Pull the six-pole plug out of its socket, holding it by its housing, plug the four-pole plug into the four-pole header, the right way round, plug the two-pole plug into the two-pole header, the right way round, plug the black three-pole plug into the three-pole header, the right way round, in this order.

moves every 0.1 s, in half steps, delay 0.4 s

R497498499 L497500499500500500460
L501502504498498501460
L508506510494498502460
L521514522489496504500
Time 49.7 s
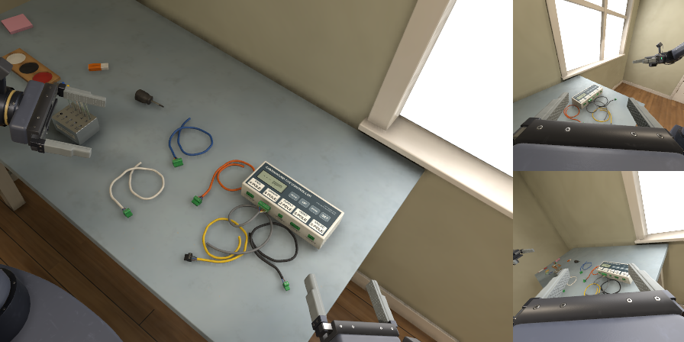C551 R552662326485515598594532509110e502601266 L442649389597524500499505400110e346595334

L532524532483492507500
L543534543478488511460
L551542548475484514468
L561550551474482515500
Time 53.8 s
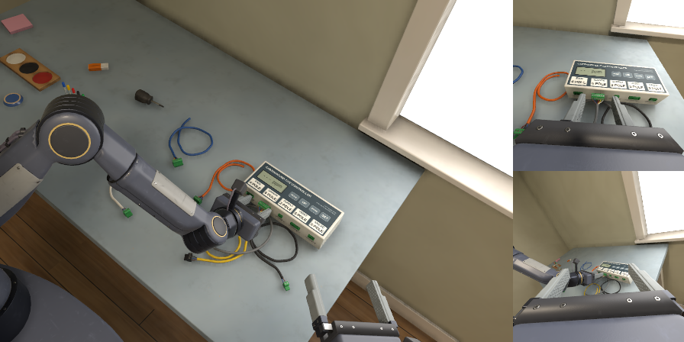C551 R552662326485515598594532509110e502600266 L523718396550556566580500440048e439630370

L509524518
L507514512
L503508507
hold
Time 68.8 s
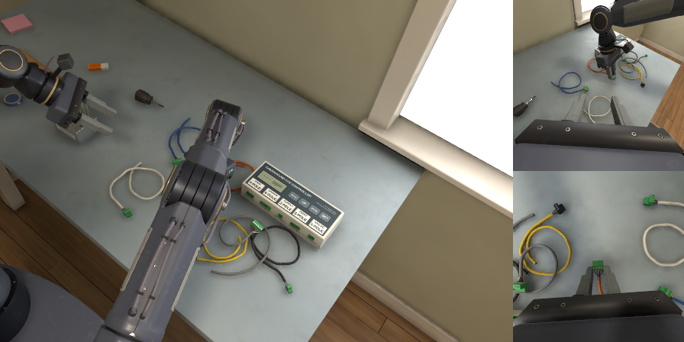C551 R487729407481593468415500553019e489645353 L436683423577564503504500400046e335615376

R529484469500460500500
R528490472500460500500
R528494474500460500500
R528498474499460498500
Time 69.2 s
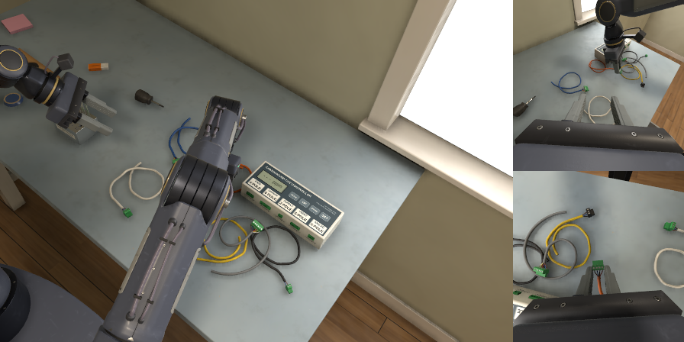C551 R493722401489593465404500529019e490638350 L436683423577564503504500400046e335615376

R529498476499460498500
R528498478500460500500
R528498483500460500500
R526498483500460500500
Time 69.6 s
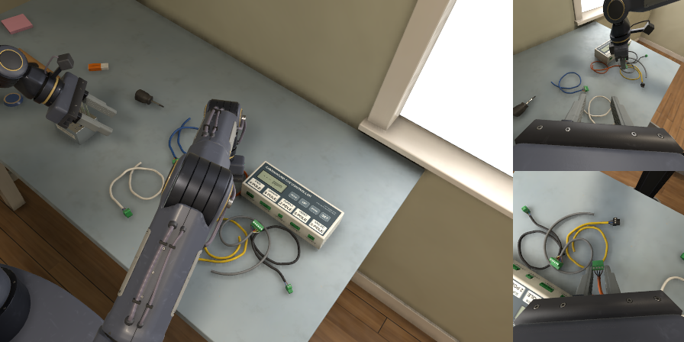C551 R498720396500593463400500500019e491633346 L436683423577564503504500400046e335615376

R526498483500460500500
R525500486500460500500
R523498489500460500500
R522498491500460500500
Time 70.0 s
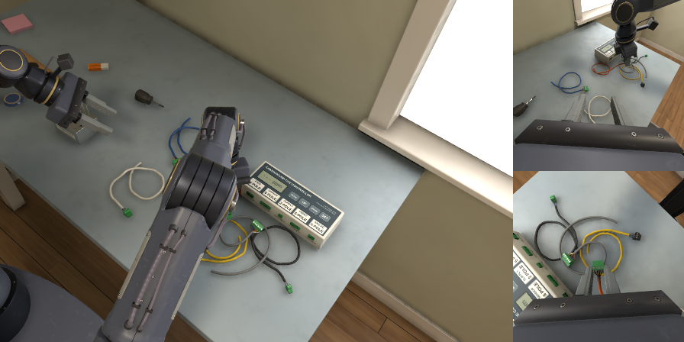C551 R504720392511593464404500471019e492629343 L436683423577564503504500400046e335615376

R521498494502460499500
R517500495502462499500
R516498496500462500500
R516498498500460500500
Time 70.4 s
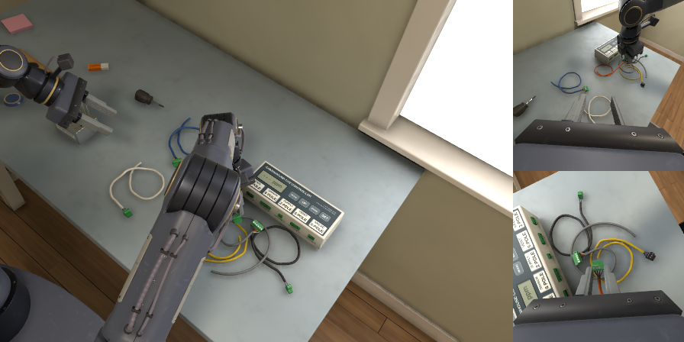C551 R509720389521593469417500444019e494625340 L436683423577564503504500400046e335615376

R515498500500460500500
R513498501500460500500
R510500503500460500500
R509498505501460502500
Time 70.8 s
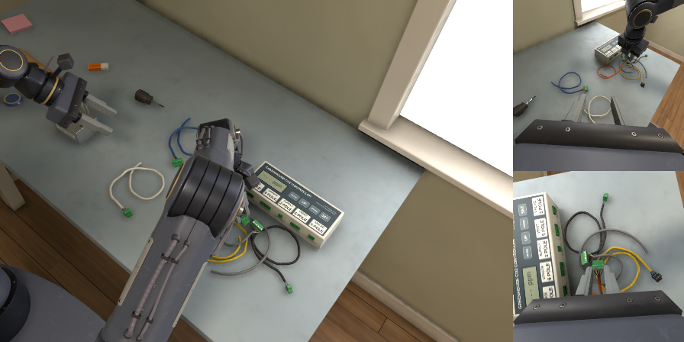C551 R513720389528593476434501425019e495622337 L436683423577564503504500400046e335615376

R507498508501460502500
R506498509502460499500
R503498507502460499500
R501498508500462500500
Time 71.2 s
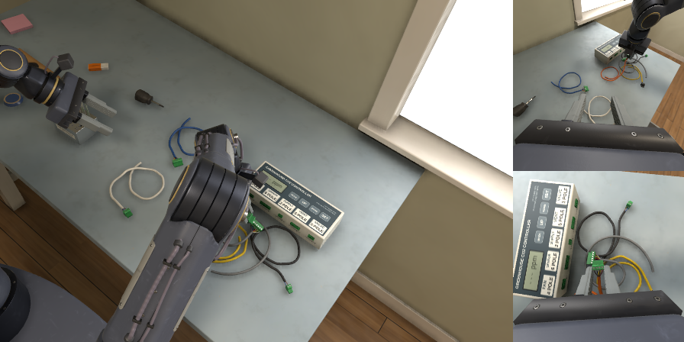C551 R516720389535593486462500408019e496620334 L437683423577564503504500400046e335615376

R499500509500460500500
R496500510500460500500
R492498512500460500500
R492500512500460500500
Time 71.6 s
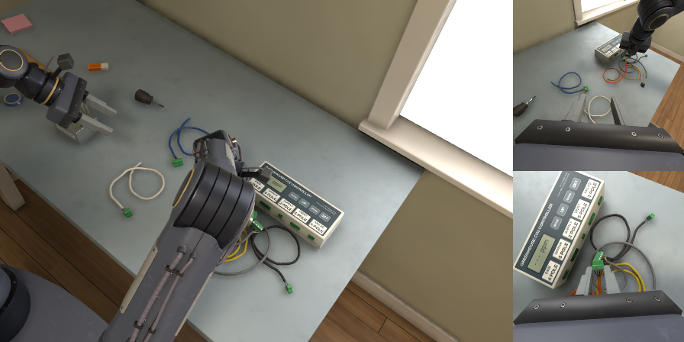C551 R517720391537593497490501400019e498618331 L437683423577564503504500400046e335615376

R492502512501460502500
R490506513501460502500
R487510516502460499500
R487512516502460499500
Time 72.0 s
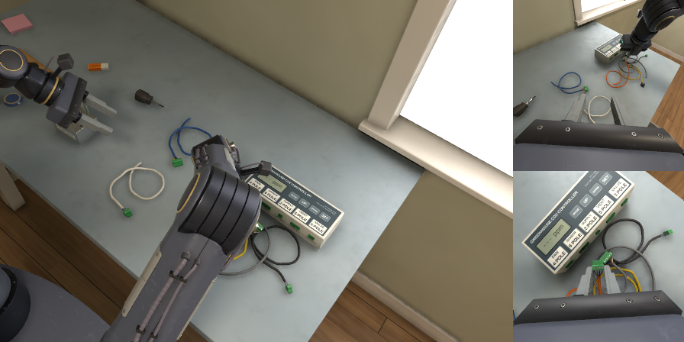C551 R516720394537593507519500402019e500617328 L437683423577564503504500400046e335615376

R487514516500462500500
R489514515500464500500
R496514517500472500500
R500514517501478502500
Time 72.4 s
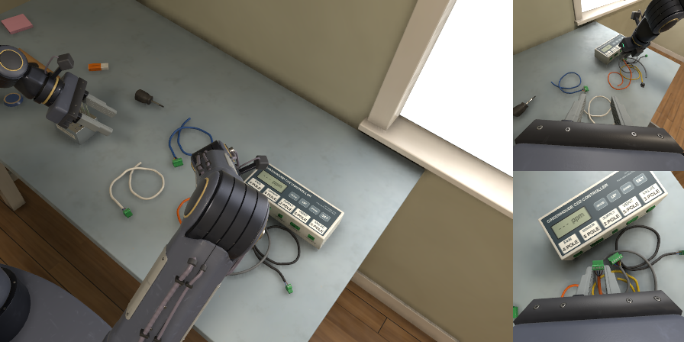C551 R514722397533593518547500412019e502618327 L437683423577564503504500400046e335615376

R508512516
R511508513500494500500
R508504510
R506502504
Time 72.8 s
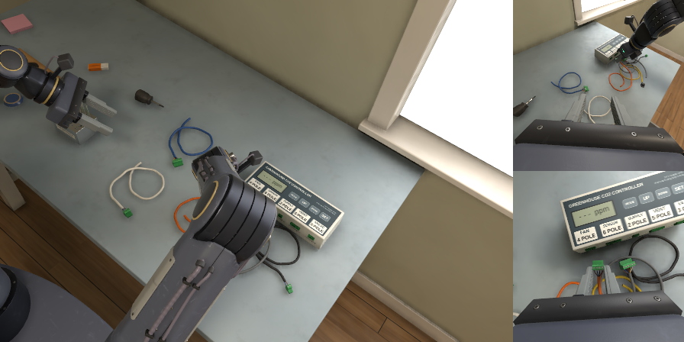C551 R512725401528593525566500425019e505620327 L437683423577564503504500400046e335615376

R505500502
R502500499
hold
hold
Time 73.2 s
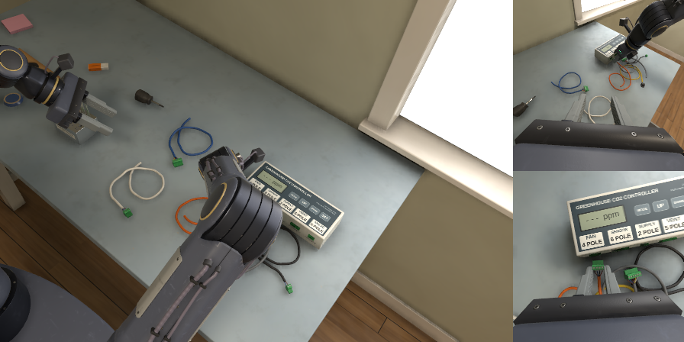C551 R514727404526593527572500431019e507623328 L437683423577564503504500400046e335615376

R501498502
R502498506503498501500
R504498505
R506498504
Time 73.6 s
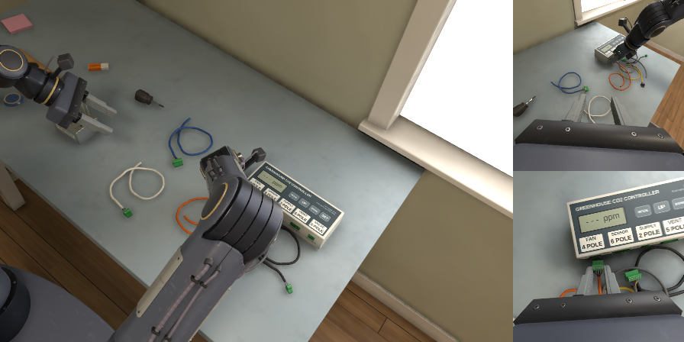C551 R514728405526593527572500431019e507624329 L437683423577564503504500400046e335615376

R501498504
R498498505500498500500
R500500504500488500500
R503500503502480499500
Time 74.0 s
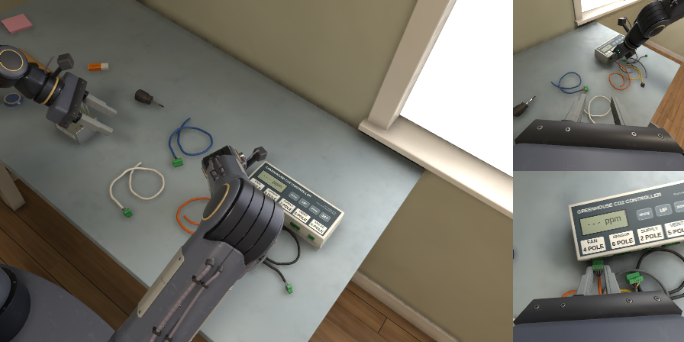C551 R515728406525593528573501431019e508624329 L437683423577564503504500400046e335615376

R507502502502482499500
R507502502500486500500
hold
hold
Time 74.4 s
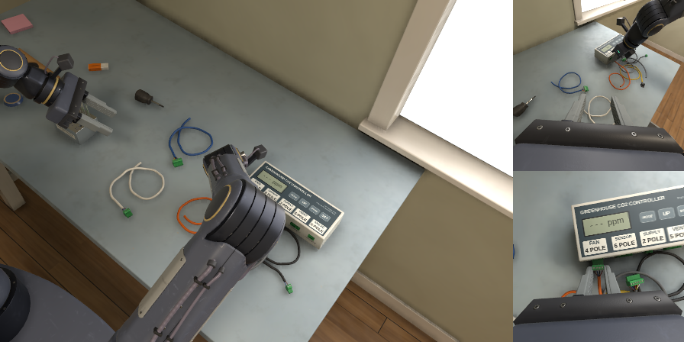C551 R515727407524593528576500435019e509625329 L437683423577564503504500400046e335615376

hold
R506502504
R507504508
R510504509
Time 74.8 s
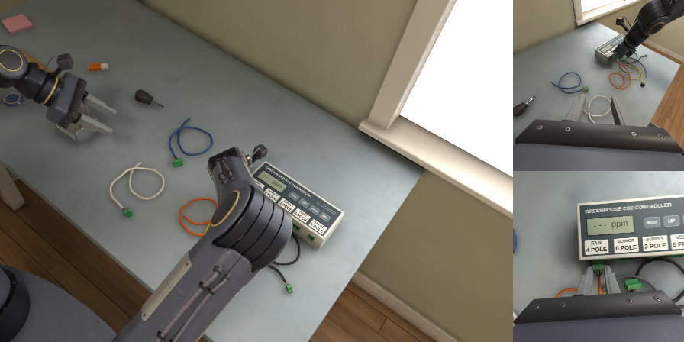C551 R515727407521593530581500441019e511625327 L436683423577564503504500400046e335615376

R511504511
R511506511
R511506513
hold
hold
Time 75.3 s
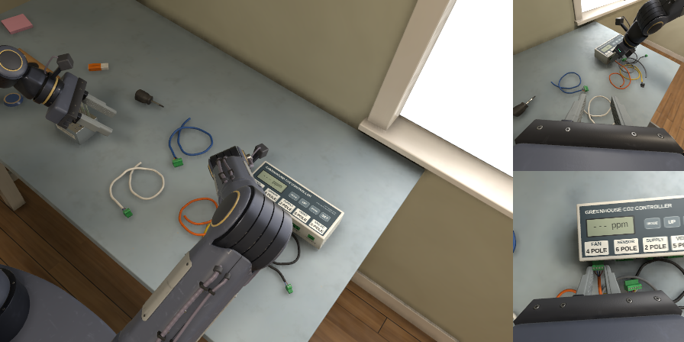C551 R516728407521593529581500441020e511626327 L436683423577564503504500400046e335615377

hold
R505500502
R501496497
R499496496
R499496496
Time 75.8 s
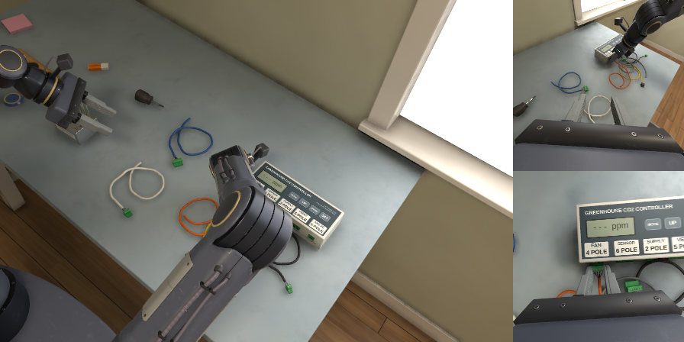C551 R516728407521593529581500441019e512627328 L436683423577564503504500400046e335615377

hold
hold
R501496497497500503500
R502498499491500506500
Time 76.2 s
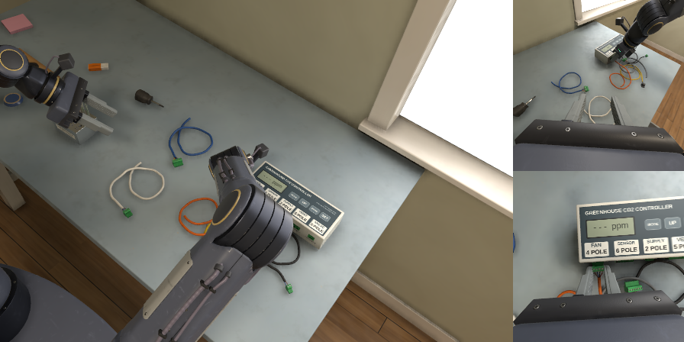C551 R516728407521593530581500441019e511626328 L437684424577564503504500400046e335615377

R503500503493500505500
R507502506
R507502508
hold
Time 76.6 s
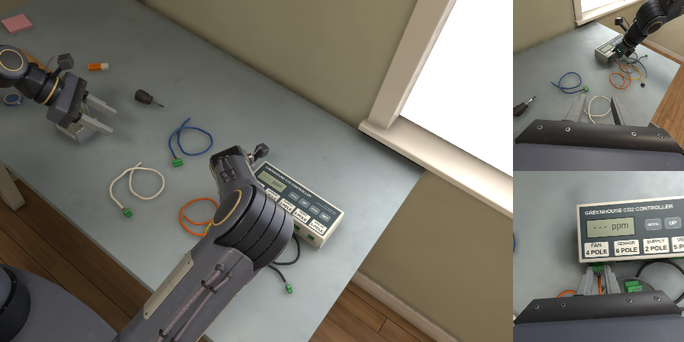C551 R516728407521593529581500441019e511626328 L437683423577564503504500400046e335615376

hold
R507502506504508499500
R504502505504516499500
R504502505502514499500
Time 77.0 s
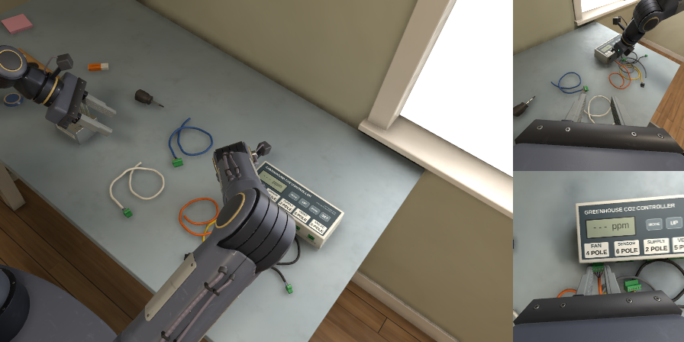C551 R516728407518595525581500441019e513628328 L436683423577564503504500400046e335615376

R504502505502504499500
R506502504502488499500
R508502503502476499500
R508502503502480499500
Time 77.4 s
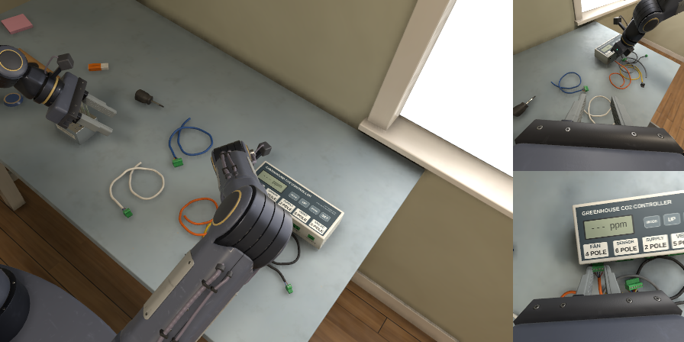C551 R516728408520595524577500436019e512628329 L436683423577564503504500400046e335615377

R506502504502494499500
R504502505502510499500
R503502507504520499500
R505502507504516499500
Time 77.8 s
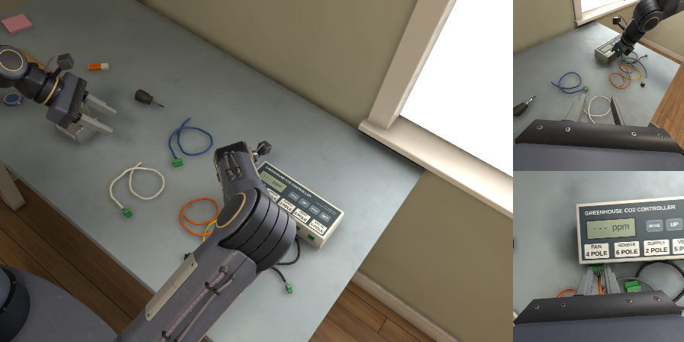C551 R516728408517595526582500443019e513628328 L437683423577564503504500400046e335615377

R504502505502506499500
R506502504502494499500
R506502504502486499500
hold
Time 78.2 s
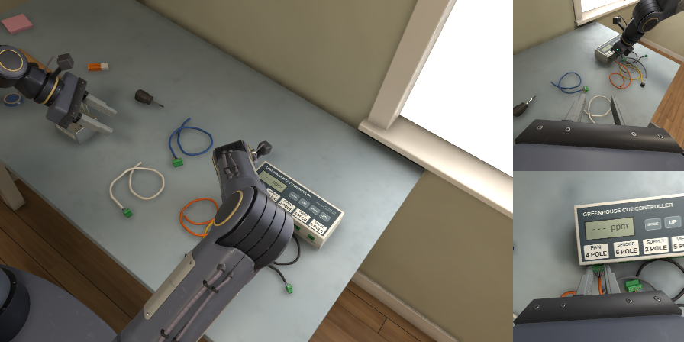C551 R516728408519595525579500439019e512628329 L436683423577564503504500400046e335615377

R506502504502500499500
R504502505502504499500
hold
hold
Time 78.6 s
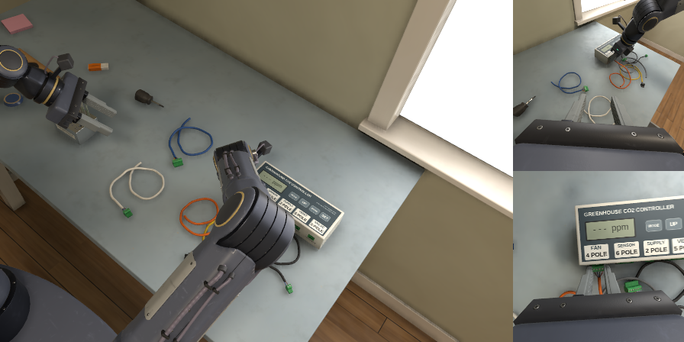C551 R516728408518595525581500441019e512628329 L437683423577564503504500400046e335615377

R507504506502502499500
R507504508502504499500
R507504508504500499500
R507504508504494499500
R507504508502496499500
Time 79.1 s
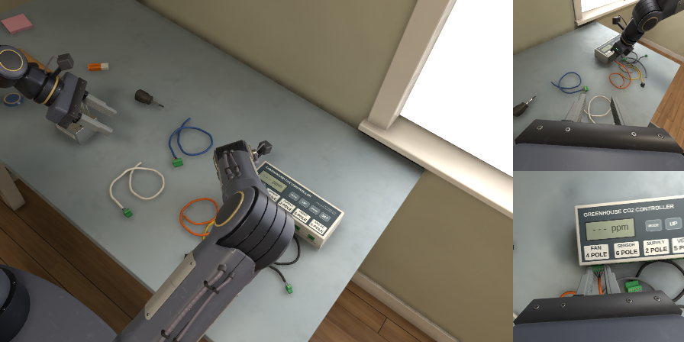C551 R516728408519595525580500440019e512628329 L436683423577564503504500400046e335615377

R507504508502500499500
hold
hold
R507504508504500499500
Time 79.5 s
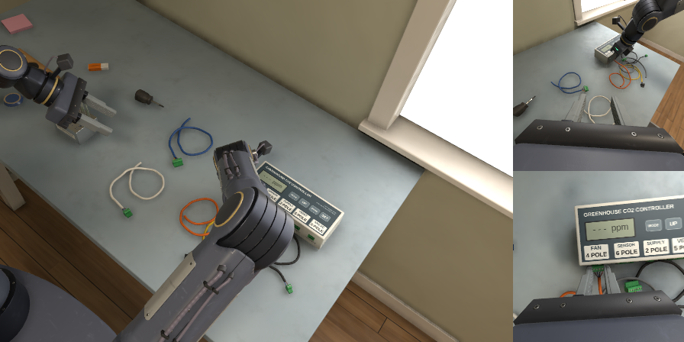C551 R516728408519595525580500440019e512629329 L436683423577564503504500400046e335615377

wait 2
R503500503
R499498498
R499496496
hold
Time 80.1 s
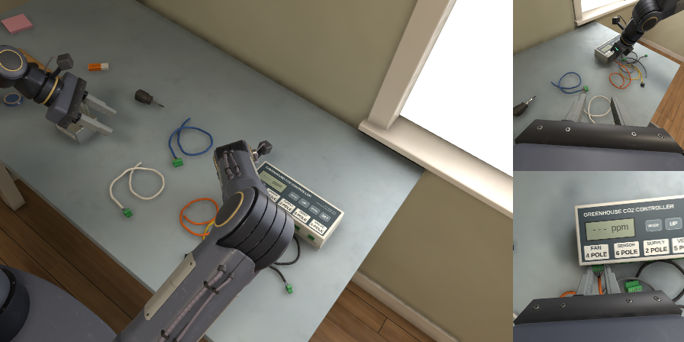C551 R516728408519595525580500440019e512629329 L436683423577564503504500400046e335615377

hold
R499496496500500500516
hold
hold
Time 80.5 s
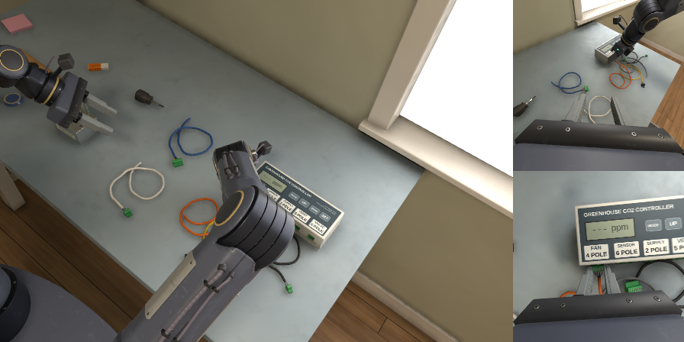C551 R516728408519595525580500440019e512628328 L437684424577564503504500400046e335615377

hold
hold
hold
hold
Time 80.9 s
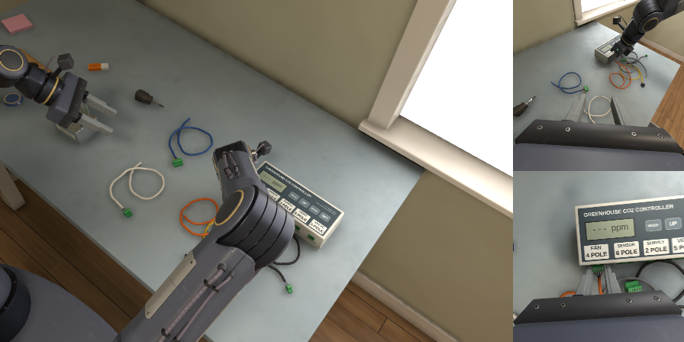C551 R516728408519595525580500440021e512628328 L437683423577564503504500400046e335615376

hold
hold
R500500500
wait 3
R499490496
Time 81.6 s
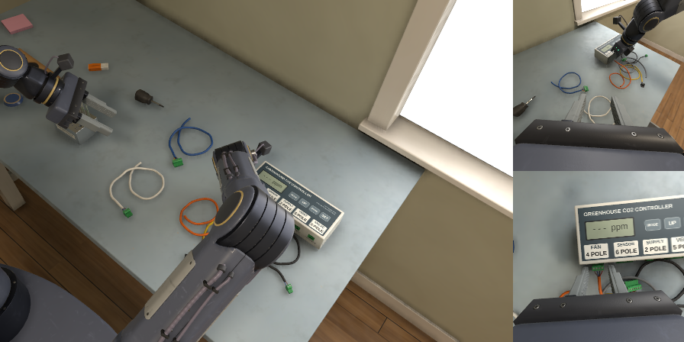C551 R516727408519595525580500440035e512627328 L437683423577564503504500400046e335615376

R498482494
R497468493
R496458491500502500500
R501454487501508497500
R506460483500516496500
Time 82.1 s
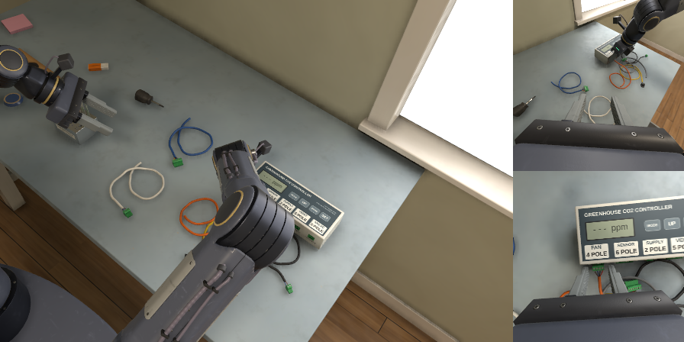C551 R516727408519595525580500440035e512627328 L437683423577564503504500400046e335615376

R512472476500524494500
R514484471499530492500e484484498
R518490469498536490500
R520494468497538488500
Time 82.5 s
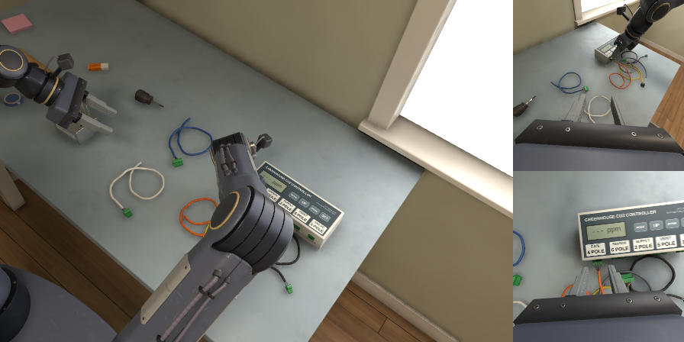C551 R516718406521594525577500437035e511623325 L437683423577564503504500400046e335615376

R519496467497538488500
R519498467499538487500
R519498467499538487500
R518498465498538490500
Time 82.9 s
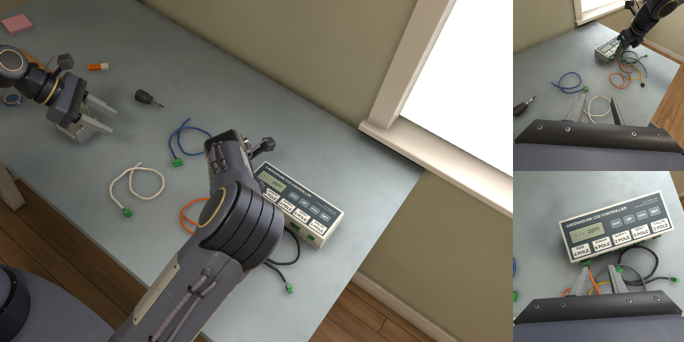C551 R519715400532593518561495421035e507618323 L437683423577564503504500400046e335615376

R518500465498538490500
R520500464497538488500
R516500466499538487500
R516500466500538489500
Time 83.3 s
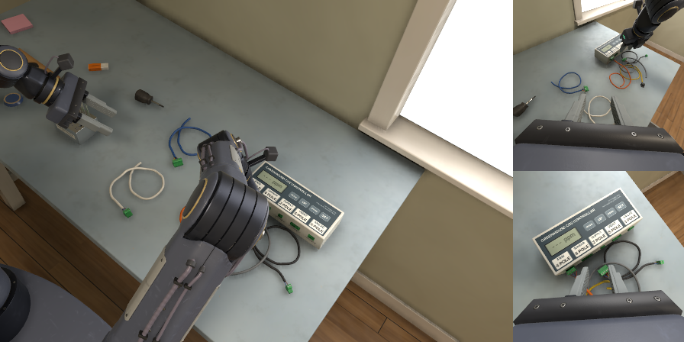C551 R523715394543590507536490407035e502616326 L437683423577564503504500400046e335615376

R516502466498538490500
R518504465497538488500
R516506466497538488500
R515506466500538489500
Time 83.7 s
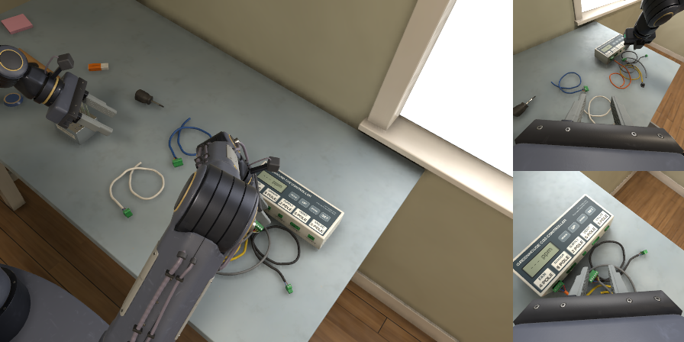C551 R527715387550586493508487401035e499617328 L437683423577564503504500400046e335615376

R514508464500538489500
R516508464497538488500
R516508466497538488500
R514508464498538490500
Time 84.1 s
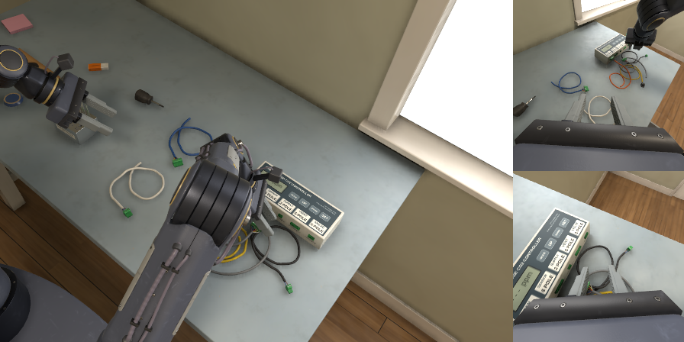C551 R530716380553582477479487403035e497618332 L437683423577564503504500400046e335615376

R514510464500538489500
R514512464500538489500
R512512465497538488500
R512512465497538488500
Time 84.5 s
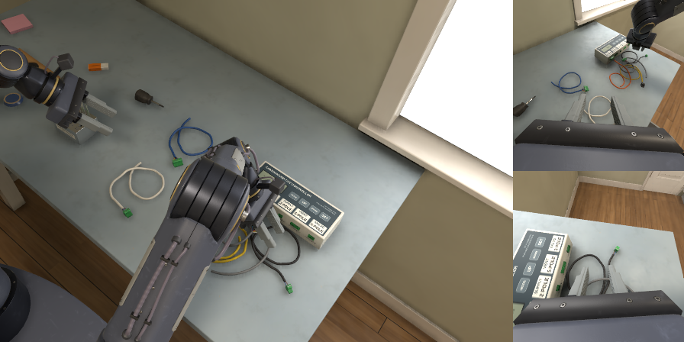C551 R534718373551577462452489413035e496622335 L437683423577564503504500400046e335615376

R513514467498538490500
R513514467500538489500
R510512470500534489500
R509510473499528492500
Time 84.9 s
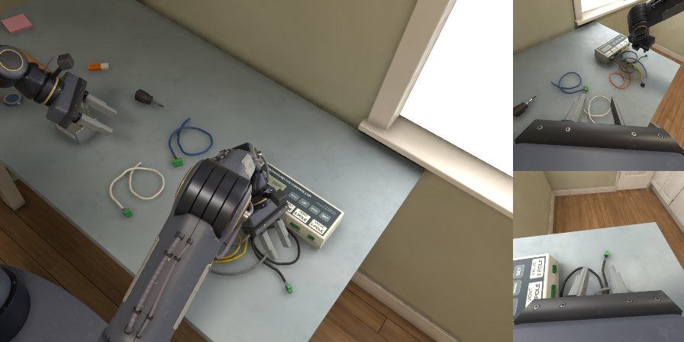C551 R536721366545573448429493429035e497626338 L437683423577564503504500400046e335615376

R505508481498520494500
R504506488499514496500
hold
hold
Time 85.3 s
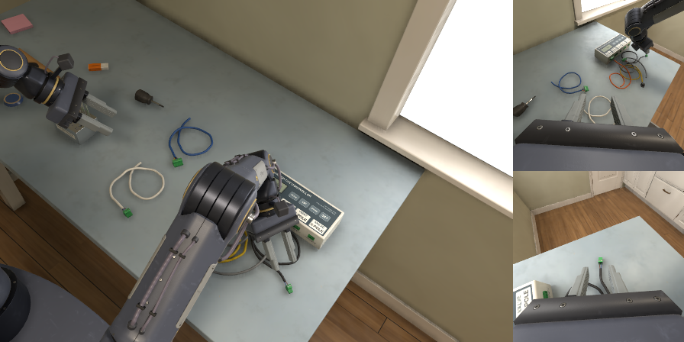C551 R538723361536570438415498448035e500631340 L437683423577564503504500400046e335615376

hold
R502502495502498499490
R504508490502496499500
R508516482500494500500
